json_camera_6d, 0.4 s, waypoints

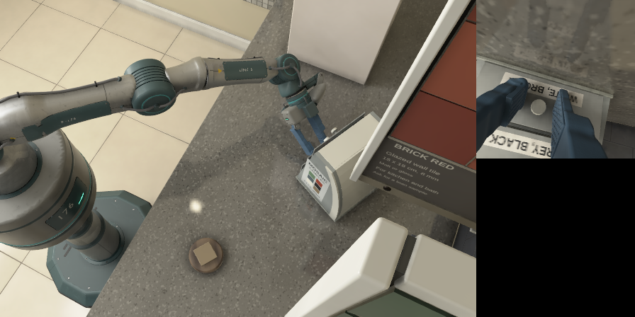R 247 -40 1268, 50 83 24, 80 -55 24, 34. Camera 1186, -2 -41 -91
{"arm": {"position": [0.247, -0.040, 1.268], "rotation": [-0.328, -0.073, 0.942, 0.799, -0.553, 0.236], "gripper": 0.034}}

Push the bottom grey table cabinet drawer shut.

{"arm": {"position": [0.231, -0.063, 1.267], "rotation": [-0.330, -0.072, 0.941, 0.799, -0.552, 0.237], "gripper": 0.074}}
